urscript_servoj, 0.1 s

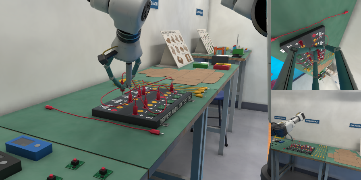R joints 125 9 -113 112 -90 99 -37, 472 -72 920, 37 -52 -77, 54 -56 63, 2, tips 0 -4 197, 9 3 198, -9 3 198. Torso joints 253. Base. Camera 96 605 1102, 43 -87 -25, -90 -44 1
servoj([2.1825, 0.1652, -1.9724, 1.9476, -1.5661, 1.7213, -0.6455])
rq_move(252)
set_thumb([0.000, -0.004, 0.197])
set_index([0.009, 0.003, 0.198])
set_middle([-0.009, 0.003, 0.198])
set_torso([0.253])
set_base([0.000, 0.000, 0.0000])

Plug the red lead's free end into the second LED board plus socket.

servoj([2.1504, 0.0414, -2.0677, 1.8904, -1.6568, 1.7228, -0.5473])
rq_move(255)
set_thumb([0.000, 0.000, 0.196])
set_index([-0.005, 0.000, 0.193])
set_middle([0.004, 0.000, 0.194])
set_base([0.000, 0.000, 0.0001])
